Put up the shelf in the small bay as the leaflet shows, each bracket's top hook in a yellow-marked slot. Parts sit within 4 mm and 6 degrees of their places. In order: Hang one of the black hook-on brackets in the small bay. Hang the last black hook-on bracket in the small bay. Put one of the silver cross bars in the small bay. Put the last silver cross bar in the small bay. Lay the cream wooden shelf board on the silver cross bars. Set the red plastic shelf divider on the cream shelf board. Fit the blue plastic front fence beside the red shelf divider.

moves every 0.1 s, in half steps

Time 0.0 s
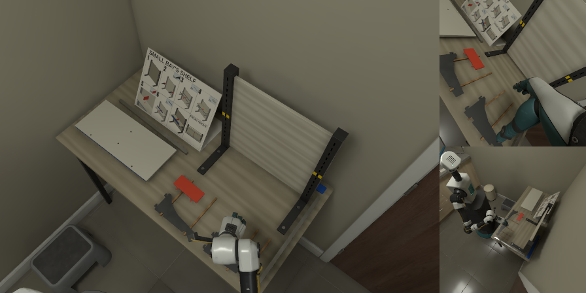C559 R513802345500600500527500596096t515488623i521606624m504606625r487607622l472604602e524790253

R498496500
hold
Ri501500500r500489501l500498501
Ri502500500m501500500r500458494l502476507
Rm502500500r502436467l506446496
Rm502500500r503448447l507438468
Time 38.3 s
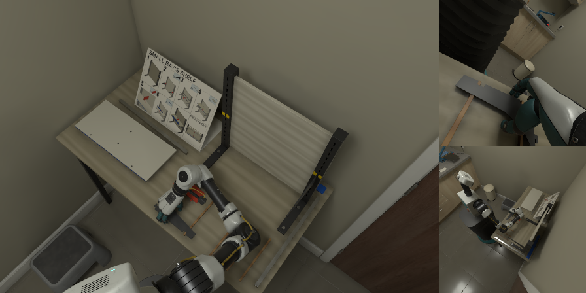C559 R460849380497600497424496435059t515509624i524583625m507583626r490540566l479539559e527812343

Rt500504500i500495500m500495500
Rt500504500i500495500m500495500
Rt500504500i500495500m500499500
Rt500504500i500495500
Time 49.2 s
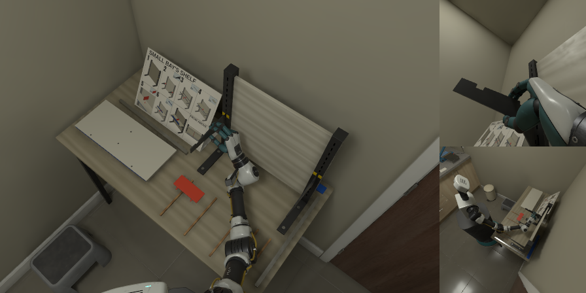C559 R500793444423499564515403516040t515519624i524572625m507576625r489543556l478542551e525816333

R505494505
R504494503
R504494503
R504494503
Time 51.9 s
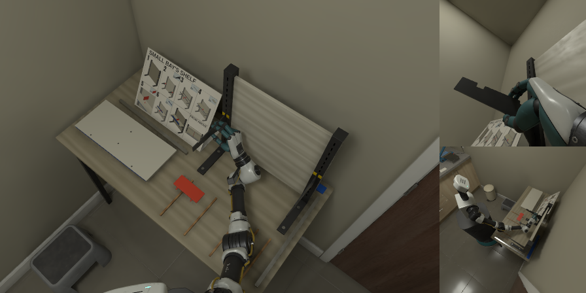C559 R502795446423498564516402516040t516520624i524574626m506578626r489543556l478542551e523812338

hold
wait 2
R500494496
hold
hold
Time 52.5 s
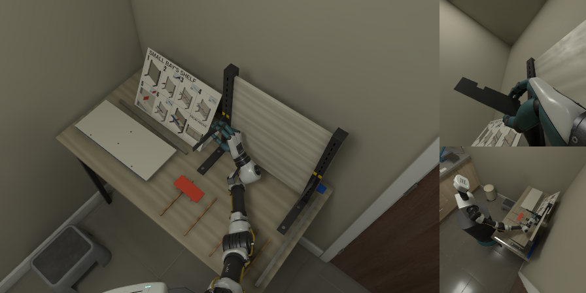C559 R502795446423498564515402516040t515520624i524573625m506577625r489543556l478542551e523813337

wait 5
Rt501527492i498484496m500487496
Rt500513498i499493499m500494499
Rt500499500i500501500m500501500
Rt500498500i500503500m500503500
Rt500496500i500505500m500505500
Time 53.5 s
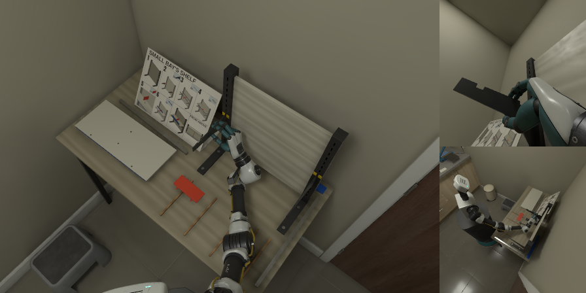C559 R502795446423498564516402516045t515517624i524575625m506579625r489543556l478542551e523813337

Rt500487500i500513500m500513500r500499502l500499501
Rt500486500m500511500r500498506l501498505
Rt500492500m500504500r500499504l500499504
Rr501498504l501499506
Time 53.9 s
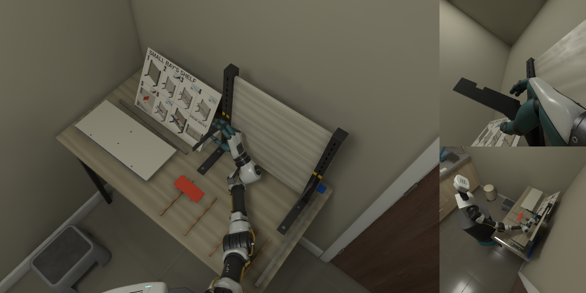C559 R502795446423498564516402516069t515505625i524587626m506590625r490541560l478540554e523813337

R510498487r500499505
R527500472498500498500t500501500l501499504
R542500463t500501500r500501503l500500502
R541496461500500500500r500500502
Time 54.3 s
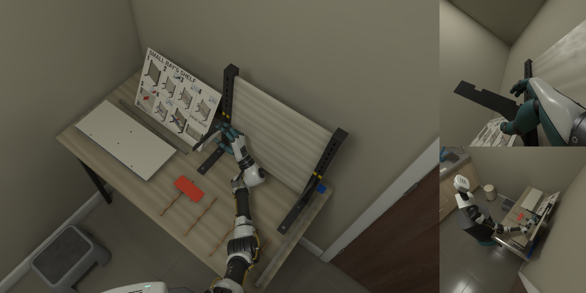C559 R507795442423500564515403517067t515506624i524588626m506588625r490540565l479539559e529815333

R529496472r500500501l500500501
R510496487r500500501
hold
hold
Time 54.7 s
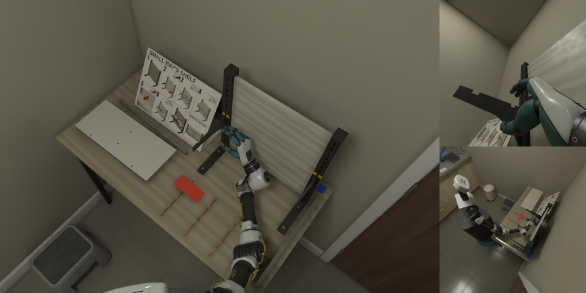C559 R511795439423499564515403517067t515506624i524588626m506588625r490540566l478539560e532816330

hold
Ri499500500
Rt500497500i498504500m499492498
Rt500491500i495510500m499476488
Rt500485499i494515499m499460466
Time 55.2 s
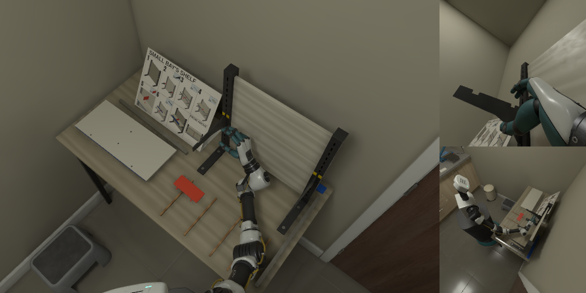C559 R511795439423499564515403517067t515503625i522592626m506578622r490540566l478539560e532816330

Rt500485498i493514498m500467458
Rm501481463
Rt500495499
Rm501499492
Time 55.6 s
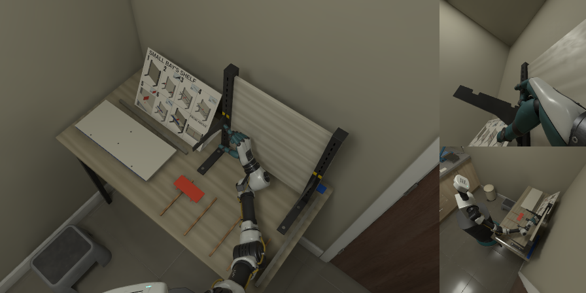C559 R511795439423499564515403517071t515489623i515606624m506544579r490540566l478539560e532816330

Rm500500497
Rm500500499
R493494491500498498500t500514502i500493502
R476486473498494496500t500517502i500488502
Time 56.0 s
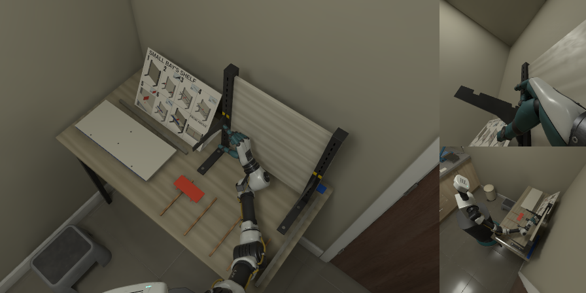C559 R510795438423500564514403517064t515494624i515602625m506544574r490540566l478539560e533816329

R456476451493488493500t500515501
R433466432489484489500t500510500i500488500
R415458420486482488500t500510500i500490500
R401454420486484488500t500513500i500489500
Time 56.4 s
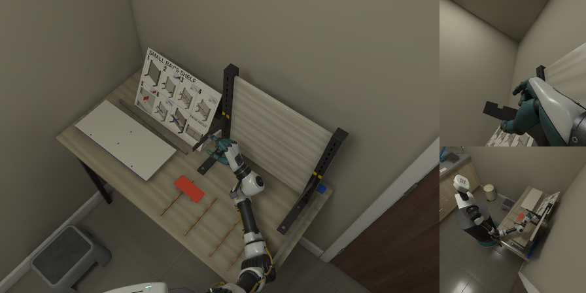C559 R495789425417510555505404526040t515510625i515587626m506544575r490540566l478539560e540820319

R393450431489486491500t500512500i500489500
R384450458491492495500t500510500i500489500
R375452485494498499500t500508500i500489500
R370460508494502503500t500508500i500489500
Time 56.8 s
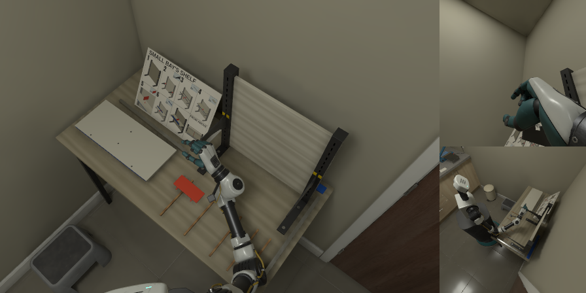C559 R472781418415516551501405532021t515522625i515573626m506544574r490540566l478539560e533825317

R368474523493504505500t500504499i500493499m500500499l501500499
R370494537489506509500t500500499i499497500m500499500l501500500
R377516548486506514500t501506498i501492498m500500499
R393540566480504519500t500499500i500499500m500500501
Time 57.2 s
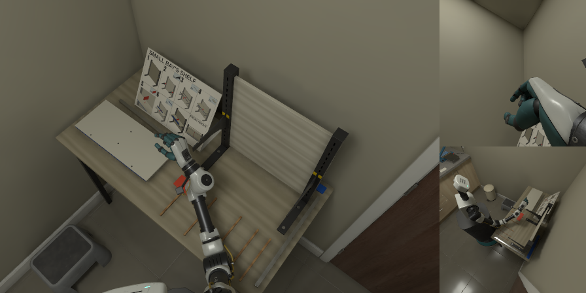C559 R447781426416514553510409540012t515527623i516565625m506543574r490540566l479539560e506827322

R411558580478500521500t501505499i501493498m500501500
R426566588479498523500t500497501i499502501m500500501
R438566582481500523500t500505499i500495499m500500499r500500499l500500499
R454554566484502518500t499498501i499503501m500500501r500500501l500499500
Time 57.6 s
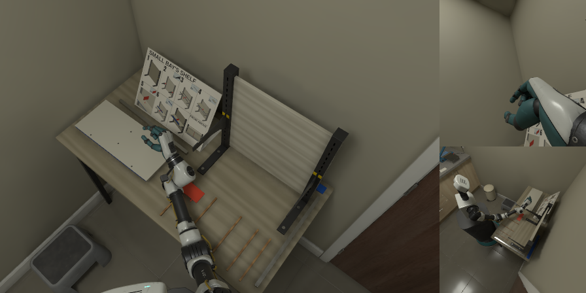C559 R435793441414508551522417551012t515527624i515565625m506543574r490540566l479539560e487819330

R467538544487502512500t500500501m500500501r500500501l500499500
R485516522t500498501m500500501r500500501l500500501
hold
R500496498500500500500r500500499l500501500
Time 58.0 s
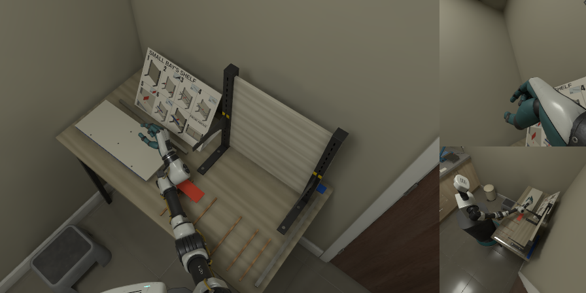C559 R431798448414506551527421555013t515527624i515566625m506543575r490540567l479539560e482813335

hold
hold
R498498498
R498500502496504499500
R501504508492506497500
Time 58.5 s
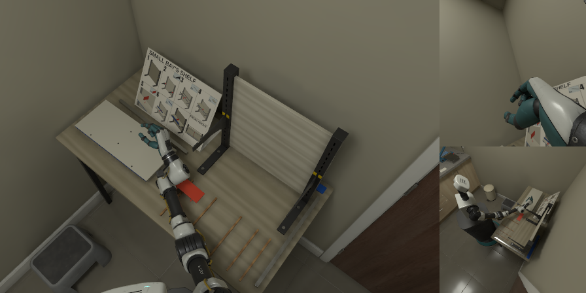C559 R431799449415507552527422556013t515527624i515566625m506543575r490540566l479539560e482813335

R504510516485508494500
R507518521481512492500
R507522525477516491500
R509530525470518490500
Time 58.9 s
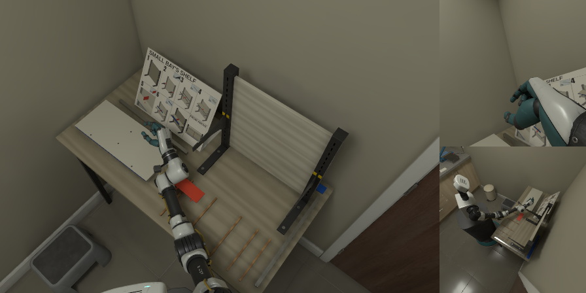C559 R433804454420520557529429565013t515527624i515566625m506543575r490540566l479539560e481813335

R513534525466518488500
R517540522464518488500
R518542518462520487500
R519544510462520487500
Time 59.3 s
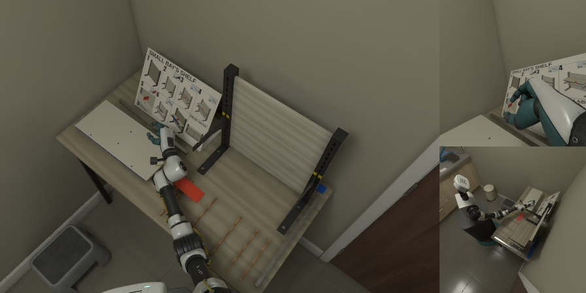C559 R436813458429538559532443576013t515527624i515566625m506543575r490540566l479539560e480813335

R520542501464518486500
R522540497464516488500
R519536494466514488500
R517532490470512490500
